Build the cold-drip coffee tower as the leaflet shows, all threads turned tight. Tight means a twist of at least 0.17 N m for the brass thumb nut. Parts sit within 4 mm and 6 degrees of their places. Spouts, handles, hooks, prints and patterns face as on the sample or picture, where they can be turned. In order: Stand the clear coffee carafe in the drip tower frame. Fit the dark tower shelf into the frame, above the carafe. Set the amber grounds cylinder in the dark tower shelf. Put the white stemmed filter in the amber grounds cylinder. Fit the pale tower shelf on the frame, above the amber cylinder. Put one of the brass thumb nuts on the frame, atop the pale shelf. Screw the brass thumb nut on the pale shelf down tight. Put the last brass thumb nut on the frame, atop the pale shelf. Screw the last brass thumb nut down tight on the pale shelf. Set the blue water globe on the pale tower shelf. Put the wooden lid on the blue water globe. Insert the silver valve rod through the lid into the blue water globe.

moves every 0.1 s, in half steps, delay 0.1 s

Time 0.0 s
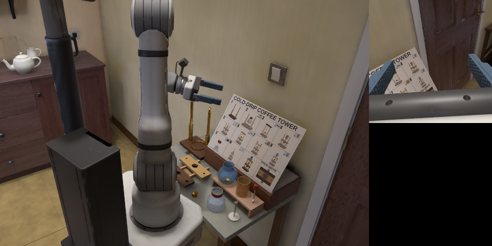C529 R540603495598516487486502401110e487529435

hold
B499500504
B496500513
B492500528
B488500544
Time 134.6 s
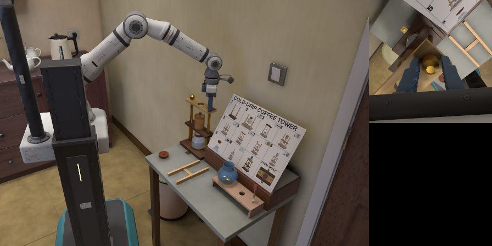C529 R539659577501600499492499400029e455560566

hold
hold
hold
R500498500500514500500
R500498500500538500500
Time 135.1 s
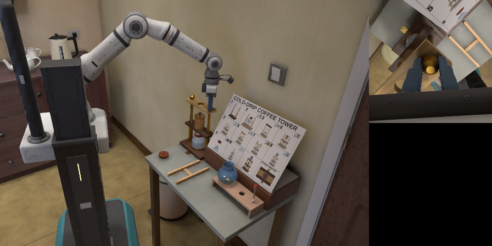C529 R539659577501600499492499400024e455560566

R500498500500566500500
R500498500500592500500
R498498501500606500500
R498498501500610500500
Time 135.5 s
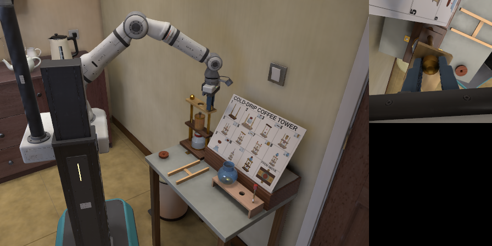C529 R539659577501600499449500414024e455560566

R500498500500610500500
R500498500500612500500
R501498502500612500500
R501498502500610500500
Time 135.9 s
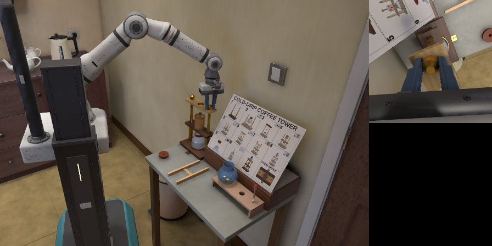C529 R538659577500600499402500480024e455560566

R501498502499610498500
R501498502499612498500
R501498502499612498500
R501498502499612498500
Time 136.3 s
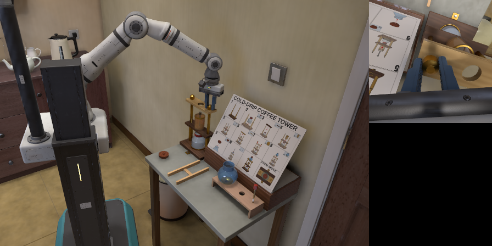C529 R538659577500600499419501559024e455560566

R501498502499610498500
R501498502499610498500
R503498501499612498500
R503498501499612498500
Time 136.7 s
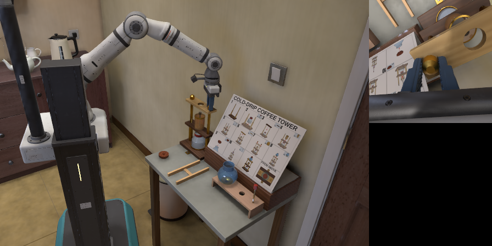C529 R538659577500600499488501599024e455560566

R502498499499612498500
R502498499499610498500
R502498499499610498500
R502498499499612498500
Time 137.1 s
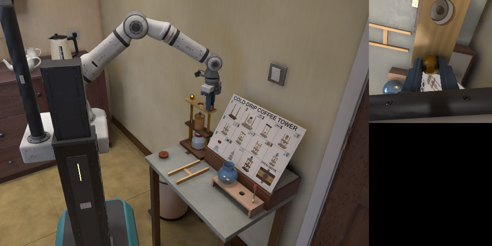C529 R538659577500600499566500575024e455560566

R502498499500612500500
R502498499500610500500
R502498499499610498500
R500498500499612498500
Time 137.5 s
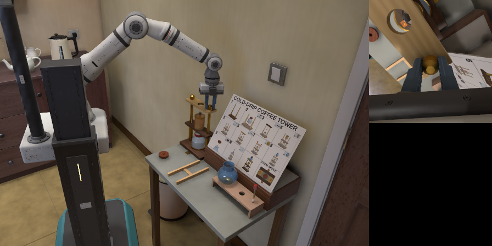C529 R538659577500600499600500503024e455560566

R500498500500612500500
R500498500500612500500
R500498500499600498500
R500498500499580498500
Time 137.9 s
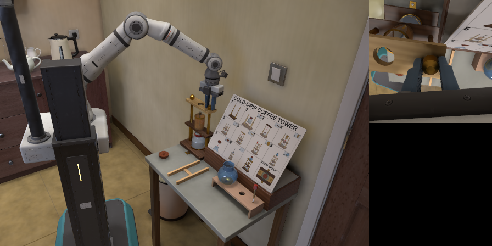C529 R539659577500600499569499428024e455560566

R500498500500554500500
R500498500500524500500
hold
hold
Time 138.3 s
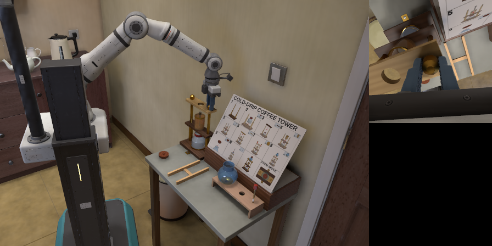C529 R539659577500600500534499406024e455560566

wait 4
R500496500500500500510
R500496500500500500509
hold
hold
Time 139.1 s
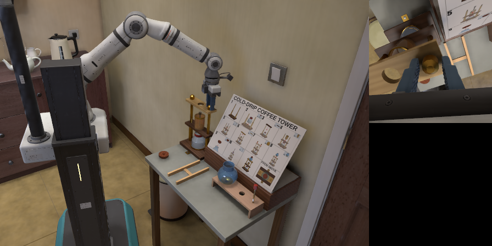C529 R539658577501600500534499406033e455560566

R498502501500488500500
R498502501500468500500
R500500500500440500500
R500500500500414500500
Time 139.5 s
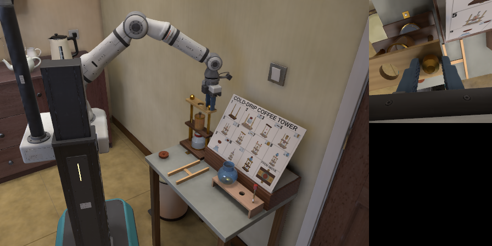C529 R539659577501600499555499417033e455560566

R500500500500398500500
R500500500500394500500
R500500500500392500500
R500500500500392500500
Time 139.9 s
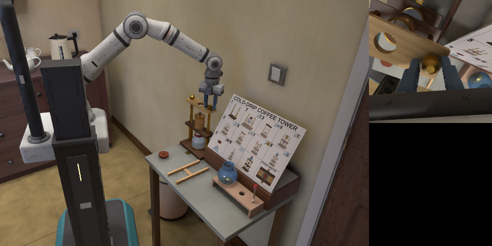C529 R539659577501600499595499470033e455560566

R500498500500394500500
R500498500500394500500
R500500500500392500500
R500500500500392500500
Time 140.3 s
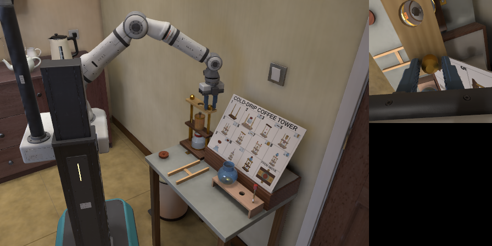C529 R539659577501600499588500548033e455560566

R500500500500406500500
R500500500500426500500
R500500500500452500500
hold
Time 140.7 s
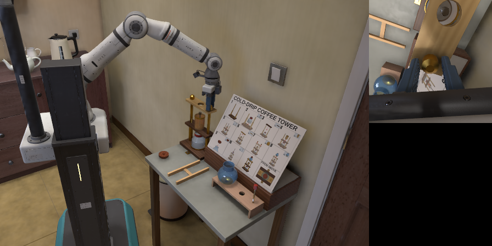C529 R539659577501600500543500591033e455560566

R500500500498496501500
hold
R498500501500500500500
hold
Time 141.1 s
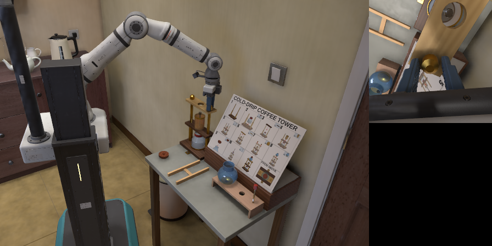C529 R539659577500600499538501592033e455560567

hold
R500500500500500500482
hold
hold
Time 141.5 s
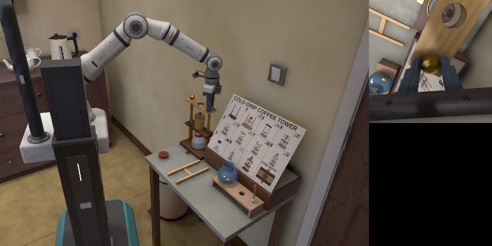C529 R538659577501600499538500592026e455560566

hold
hold
hold
R500498500500512500500
R500498500500534500500
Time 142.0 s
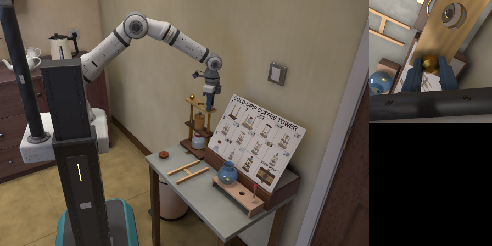C529 R538659577501600499539500592024e455560566

R500498500500562500500
R500498500500590500500
R500498500500604500500
R500498500500608500500
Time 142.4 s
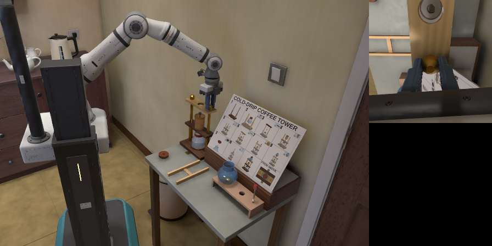C529 R538659577500600499586500551024e455560566

R500498500500610500500
R500498500500610500500
R500498500500610500500
R500498500499610498500
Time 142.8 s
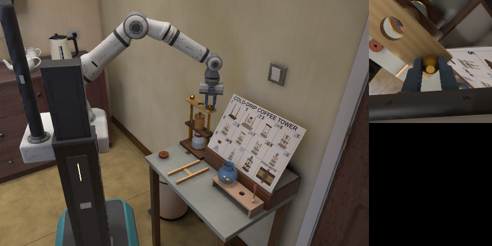C529 R538659577500600499598500482024e455560566

R500498500499598498500
R500498500500576500500
R500498500500548500500
R500498500500524500500
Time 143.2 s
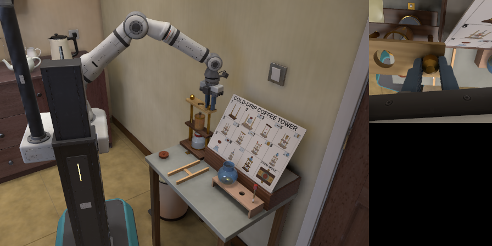C529 R538659577500600499569499427024e455560566

hold
hold
R500498500500502500516
hold
hold
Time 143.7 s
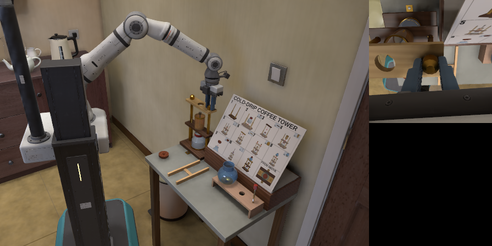C529 R538659577500600499564499423024e455560566

hold
hold
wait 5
R500502500
hold
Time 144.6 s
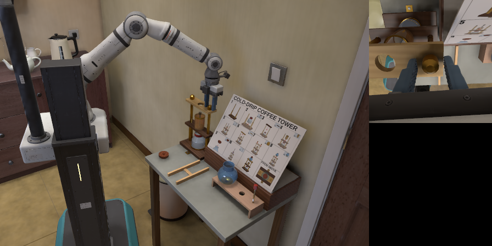C529 R539659577500600499564499423040e455560566

hold
hold
R500488500
R500476500
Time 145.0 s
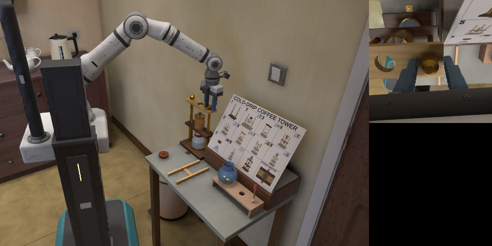C529 R539659577500600499564499423040e455560566

R499460498
R499452491
R501458471502502496500
R502476447505504492500
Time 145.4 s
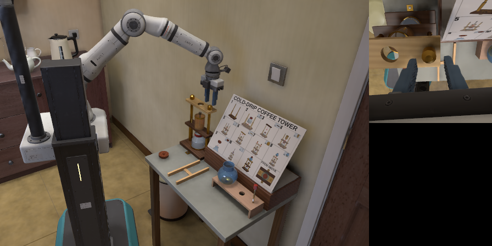C529 R539650576501600500564499423040e452558566

R503496422510510486500
R505514410514514482500
R503528404516518476500
R502538405516518473500
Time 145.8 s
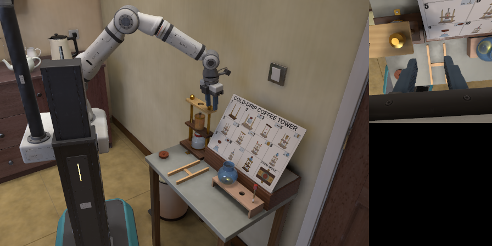C529 R539651559512599508557499418040e448553557

R501544407516518473500
R500550410515518474500
R506554411514518473500
R513554412512518471500
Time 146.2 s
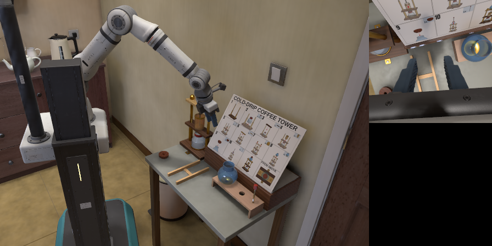C529 R540662536536592517544500410040e446553542

R526550413511518472500
R540548416511518472500
R555548423508518471500
R561550431508516471500
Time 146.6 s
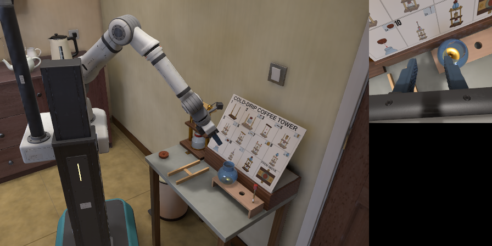C529 R546672520554582518533499406040e450558533

R552556455505512478500
R539556476503508486500
R524544492502504492500
R512528500
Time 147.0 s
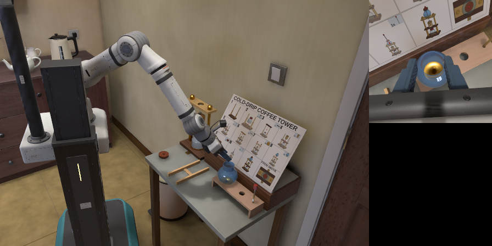C529 R556684511565574516525499403040e458571526

R504514502
hold
hold
hold
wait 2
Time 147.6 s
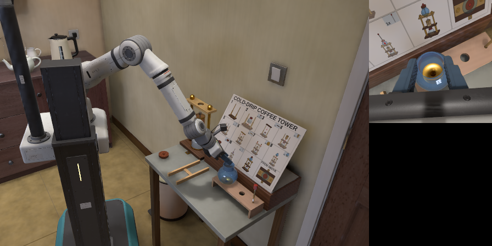C529 R557687511566573516525499403040e460575525

R503506501500500500532
R504514502
R507524503
R507528503
R506528501
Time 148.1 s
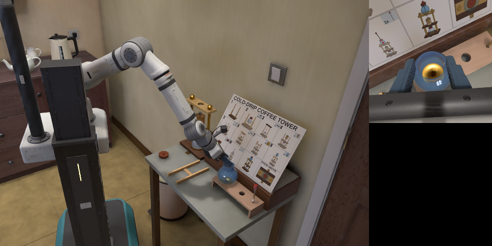C529 R558690511566573516525499403050e461577525

R506526501
R506520501
R504514502
R501508502
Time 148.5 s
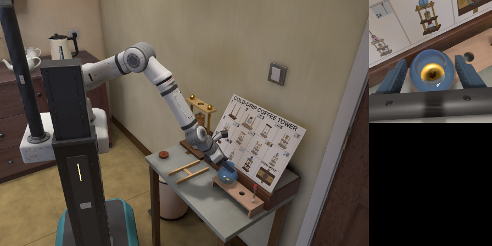C529 R559696512566573516525499403072e464582524

hold
hold
hold
R500500500500500500473
hold
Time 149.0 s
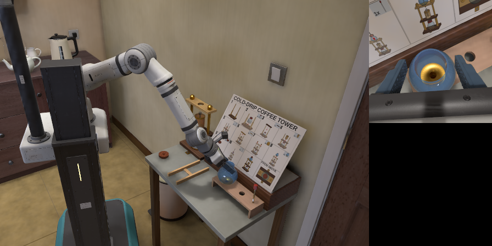C529 R559696512566573516525499403072e464582524

hold
hold
hold
hold
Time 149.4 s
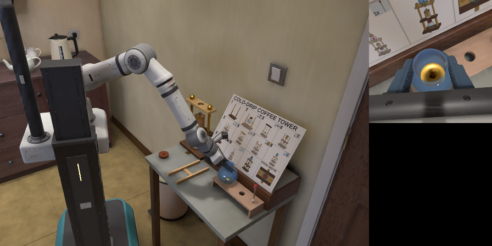C529 R559697512566573516525499403050e464582524

R498492501
R498482501
R500462500
R500442500
R495422510500498500500
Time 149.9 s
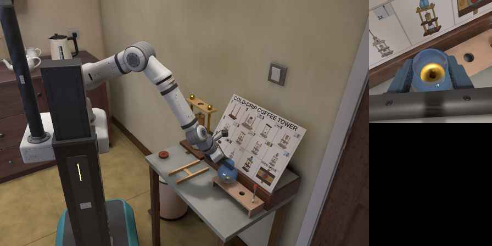C529 R559691512566573516525499403050e462577525

R486410530500496500500
R477410550500492500500
R471416563500486500500
R468424570500482500500
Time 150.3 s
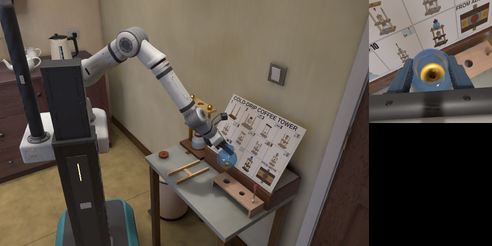C529 R556675518566573518528499404050e455566530

R464426574500482500500
R462426576500480500500
R461426574500480500500
R461424569502480499500
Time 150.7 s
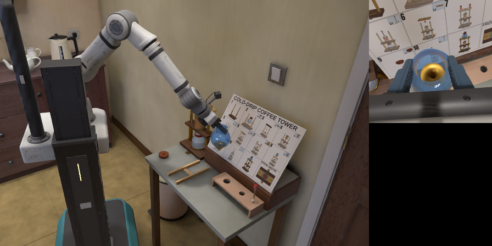C529 R549658533563573526540499408050e445553537

R460422568502480499500
R458420564500482500500
R458420564500482500500
R462424571500480500500
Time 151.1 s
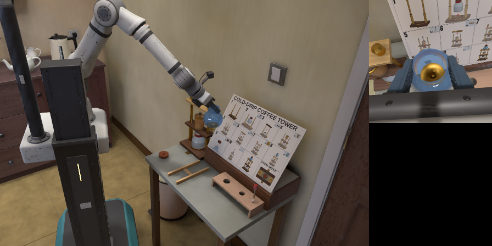C529 R540642548559573535552499415050e433543544

R466434581500480500500
R472446591500480500500
R477460599500482500500
R482472603503486501500
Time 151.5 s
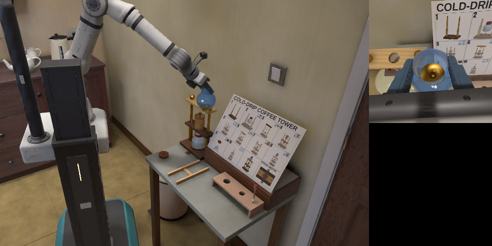C529 R532628565553573543564498423050e422536551

R487484603503490501500
R491496591
R493510573
R496520547
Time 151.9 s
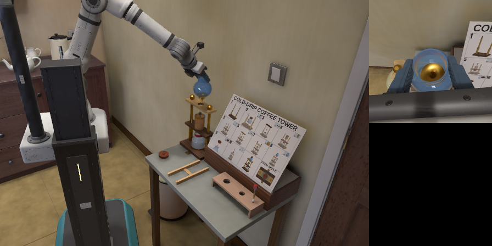C529 R529624586549573547570499428050e419535557

R499522522
R499518506
hold
hold
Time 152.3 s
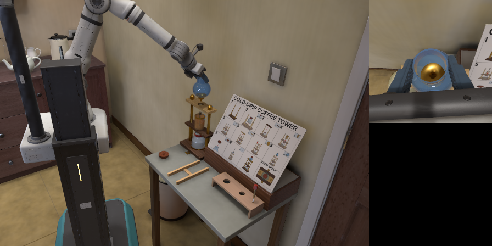C529 R529629593549573547570499428050e421536560

hold
R502504499
R502510499
R500516500
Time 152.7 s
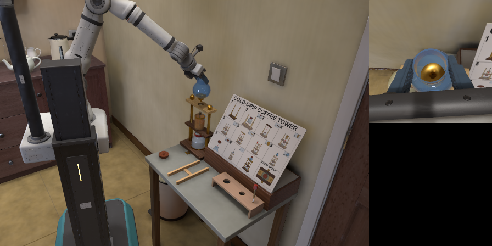C529 R529630593549573547570499428050e422536560

R499518498
R500520500
R500522500
R500526500
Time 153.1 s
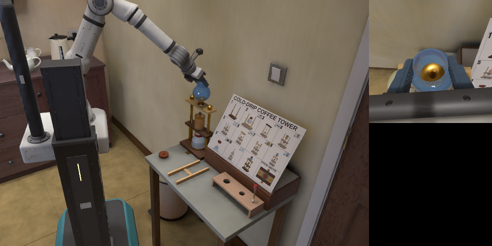C529 R529634593549573547570499428050e424537560

R499526498
R500522500
R498514501
hold
